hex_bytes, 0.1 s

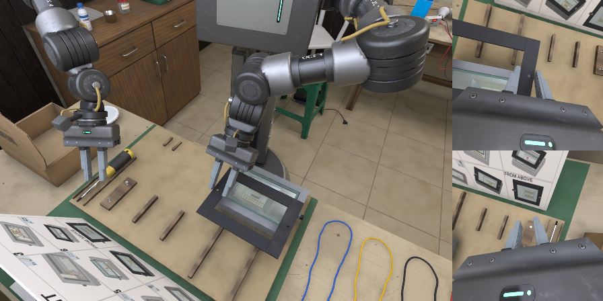R -297 523 393, -1 82 -58, -100 0 1, 24. L -2 551 381, -30 82 -49, -86 -1 51, 30. Base. Camera 651, 2 74 68, 100 -3 0

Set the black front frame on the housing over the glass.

800800800800800800C8272D800780800800800FFF800800800
